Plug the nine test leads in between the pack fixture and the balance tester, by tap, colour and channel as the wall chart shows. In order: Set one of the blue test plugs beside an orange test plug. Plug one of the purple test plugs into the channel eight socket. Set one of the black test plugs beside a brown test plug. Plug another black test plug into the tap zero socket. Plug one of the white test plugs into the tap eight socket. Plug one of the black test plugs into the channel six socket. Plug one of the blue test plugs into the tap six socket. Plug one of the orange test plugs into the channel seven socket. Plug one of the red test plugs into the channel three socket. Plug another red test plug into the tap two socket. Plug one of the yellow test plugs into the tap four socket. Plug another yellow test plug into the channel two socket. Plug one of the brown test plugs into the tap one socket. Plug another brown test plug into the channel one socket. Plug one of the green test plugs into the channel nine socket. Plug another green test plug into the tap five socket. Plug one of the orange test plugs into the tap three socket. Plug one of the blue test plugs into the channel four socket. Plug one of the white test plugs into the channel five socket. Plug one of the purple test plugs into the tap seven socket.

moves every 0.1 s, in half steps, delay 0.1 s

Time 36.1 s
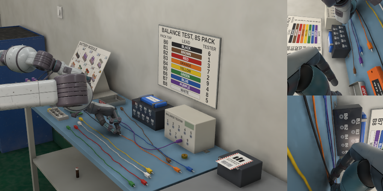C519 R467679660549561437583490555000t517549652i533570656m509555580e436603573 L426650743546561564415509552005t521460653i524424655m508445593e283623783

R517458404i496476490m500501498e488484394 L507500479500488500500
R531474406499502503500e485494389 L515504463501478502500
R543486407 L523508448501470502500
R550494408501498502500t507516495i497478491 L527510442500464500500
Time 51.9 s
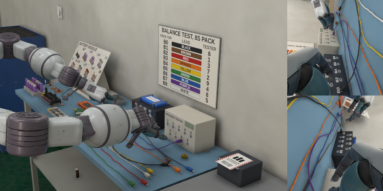C519 R518671629571561535462492592006t521539653i524576655m509554593e415614508 L459665707555568549426512566041t521484653i521400655m509446593e322603766

R494488452501518502500 L437490495490466507500
R496492451500518500500 L439496499490464507500
R496494453500518500500 L442498500490464507500e501490497
R496498453500518500500 L445500501491464509500
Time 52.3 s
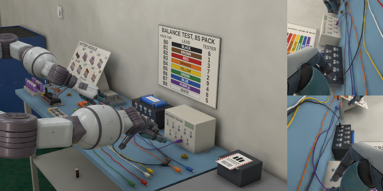C519 R517669619575561526474491596006t521539653i524576655m509554593e409612501 L445663706539574555411513544041t521484653i521400655m509446593e320603767

R496496453500518500500 L447502502491464509500
R496500453500516500500 L447508502489464510500
R496500453500516500500 L450508503490464507500
R496504453500518500500 L453510505490464507500e512496492
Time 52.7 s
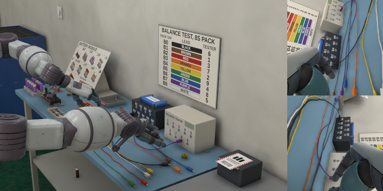C519 R517669607578561515488491599006t521539653i524576655m509554593e404610494 L432665707518581556402511516041t521484653i521400655m509446593e321603767

R496506453500518500500 L457514504491464509500
R496512453500516500500 L461516506491464509500
R497518454500514500500 L465520506491466509500
R498526461 L474524506490470507500
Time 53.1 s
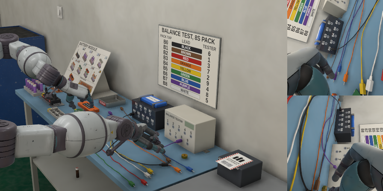C519 R516671598579561507498491600006t521539653i524576655m509554593e398613489 L424668708503585553400507494041t521484653i521400655m509446593e323604766

R498528470 L483526506492476506500
R499522485 L491526504496484504500
R502514495 L496518502
R502506499 L500510500
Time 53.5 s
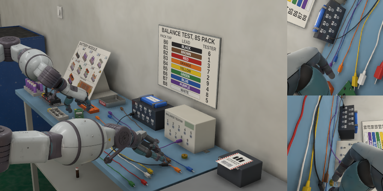C519 R516675593579561506499491600006t521539653i524576655m509554593e397615487 L421672709494587549402504482041t521484653i521400655m509446593e324608765

hold
L500500500
hold
L500504500e503492496
L502516499e506500495
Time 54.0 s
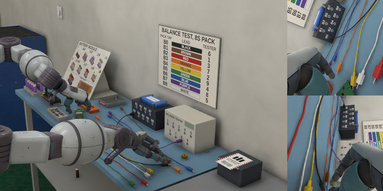C519 R516676593579561506499491600006t521539653i524576655m509554593e397615488 L421673709494587550402504482041t521484653i521400655m509446593e325607765

L504526498
L502532499
R500500500 L503530501
L500526500
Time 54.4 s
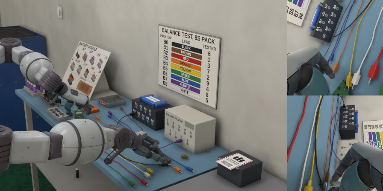C519 R516676593579561506499491600006t521539653i524576655m509554593e397615488 L422678709494587550402503482041t521484653i521400655m509446593e326611765

L500520500
L500516500
L500510500
L500506500
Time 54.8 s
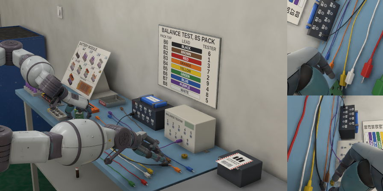C519 R516676593579561506499491600006t521539653i524576655m509554593e397615487 L422682709494587550402503482041t520484653i521400655m509446593e326613764

hold
Lt502500500
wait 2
Lt503501501
Lt502497501i500503500
Lt502495500i501505500
L499504503i500505500
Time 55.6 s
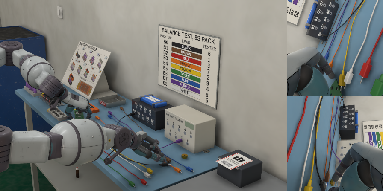C519 R516676593579561506499491600006t521539653i524576655m509554593e397615487 L422682708494587550402503482040t520484654i521401655m509446593e326613764

Li500505500
Lt501496500i500506500
L501502502t502496500i501506500
Lt502496500i501506500
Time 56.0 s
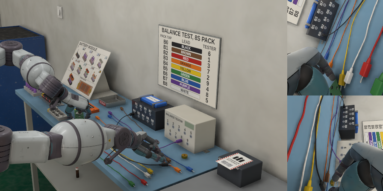C519 R516676593579561506499491600006t521539653i524576655m509554593e397615487 L421682709494587550402503482034t519481653i522408655m509446593e326613764

Lt502495500i500501500
hold
Lt502496500i500505499
Lt502493499i501511498m500500497
Lt502489498i502514497m500501496
Li502512498m500500496
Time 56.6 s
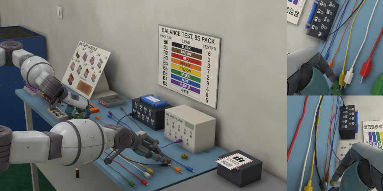C519 R516676593579561506499491600006t521539653i524576655m509554593e397615487 L422682709494587550402503482029t520478653i522412654m509446590e326613765

Lt503487499i502512498m500500496
Lt502488499m500500496
Lm500500496
L499502503500498500500
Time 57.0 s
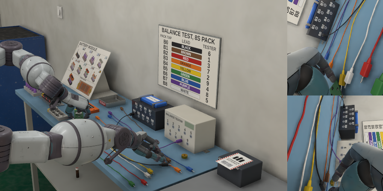C519 R516676593579561506499491600006t521539653i524576655m509554593e397615487 L422682709494587550402504482028t520478653i522412655m509446585e326613765

L499502507500496500500m500500496
L501502515500494500500
L499502525500488500500m500500496e498496501
L498502532500480500500e500496500
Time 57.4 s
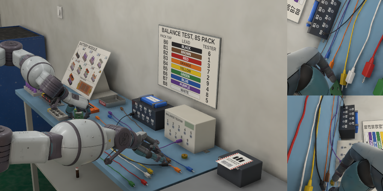C519 R516676593579561506499491600006t521539653i524576655m509554593e397615487 L421682711492587549403504477028t520478653i523413655m509446581e326613765

L498502532500478500500m500499498e502500499
L499502530500478500500e508504494
L499502530501476502500
L499504530501476502500t502489499i501510499m500499500
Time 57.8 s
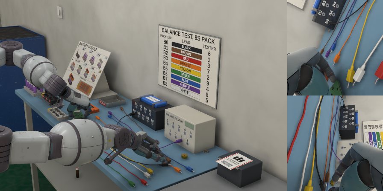C519 R516676593579561506499491600006t521539653i524576655m509554593e397615487 L421682717483587547408503461029t520478653i523413655m509445579e327613764

L498504528502476499500
L496502527502478499500
L493502526501482502500
L493504521501486502500
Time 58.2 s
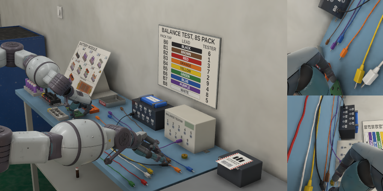C519 R516676593579561506499491600006t521539653i524576655m509554593e397615487 L420682722476587544415503448029t521478653i522412655m509444579e327614764

L495504516i501511497
L496504509
L496504506
hold
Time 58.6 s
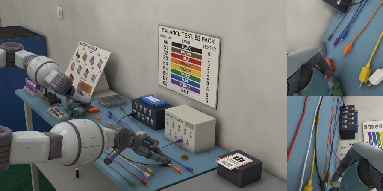C519 R516676593579561506499491600006t521539653i524576655m509554593e397615487 L419682724475586543417503445029t521478653i522413654m509444579e327615764

Lt500493499i501506499m500500501
Lt500494499i501505499m500501503
L500500500m500501504
hold
Lm500500503
